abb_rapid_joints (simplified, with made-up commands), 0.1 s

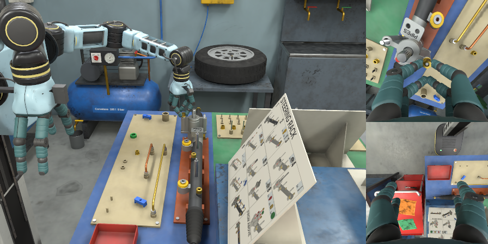R joints 30 120 -5 123 -52 97 116, 308 -361 411, 0 0 -100, 0 100 0, 112, tips 19 -66 131, 19 66 131, -19 66 131, -19 -66 131. L joints 79 58 -88 88 -96 82 -122, 513 325 148, 0 0 -100, -89 -46 0, 9, tips 19 12 131, 19 -13 131, -19 -5 128, -19 6 128. Torso joints 865. Base. Camera 594 -893 757, -5 88 -47, 100 6 0
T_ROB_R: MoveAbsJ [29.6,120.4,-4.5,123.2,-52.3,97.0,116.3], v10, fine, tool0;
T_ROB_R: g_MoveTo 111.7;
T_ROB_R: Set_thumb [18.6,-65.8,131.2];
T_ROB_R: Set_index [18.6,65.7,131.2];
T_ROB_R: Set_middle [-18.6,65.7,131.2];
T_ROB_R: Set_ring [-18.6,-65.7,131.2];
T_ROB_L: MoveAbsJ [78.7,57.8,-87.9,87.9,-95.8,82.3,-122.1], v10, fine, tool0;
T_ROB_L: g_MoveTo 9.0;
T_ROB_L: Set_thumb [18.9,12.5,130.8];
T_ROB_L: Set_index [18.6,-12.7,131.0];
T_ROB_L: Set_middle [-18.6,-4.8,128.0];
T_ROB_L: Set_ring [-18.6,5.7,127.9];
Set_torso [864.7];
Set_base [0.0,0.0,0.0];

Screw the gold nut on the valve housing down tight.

T_ROB_R: MoveAbsJ [29.5,120.4,-4.5,123.2,-52.3,97.0,116.3], v10, fine, tool0;
T_ROB_L: MoveAbsJ [78.7,58.0,-87.8,88.1,-95.7,82.2,-121.2], v10, fine, tool0;
T_ROB_L: g_MoveTo 0.0;
T_ROB_L: Set_thumb [18.9,-3.4,123.9];
T_ROB_L: Set_index [18.6,10.5,119.1];
T_ROB_L: Set_middle [-18.6,10.1,119.5];
T_ROB_L: Set_ring [-18.6,-9.0,119.6];
